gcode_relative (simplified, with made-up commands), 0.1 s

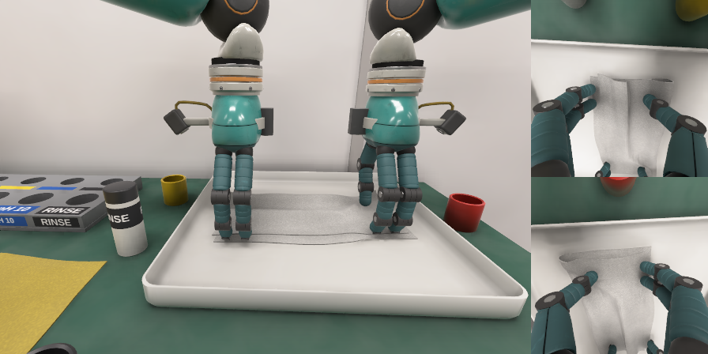R 506 -150 842, -2 -1 -100, -100 4 2, 59, tips 0 -40 145, 12 36 146, -12 38 147. L 495 33 844, -2 1 -100, 100 -5 -2, 66, tips 0 42 145, 12 -41 147, -12 -41 147. Base. Head 0 20. Camera 195 0 1001, 94 0 -34, 0 -100 0

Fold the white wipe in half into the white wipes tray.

T1 G91 G1 X3.4 Y-0.1 Z0.1 A0.0 B0.0 C0.0 S61.8
T2 G91 G1 X4.1 Y0.0 Z0.3 A0.0 B0.0 C0.0 S66.4
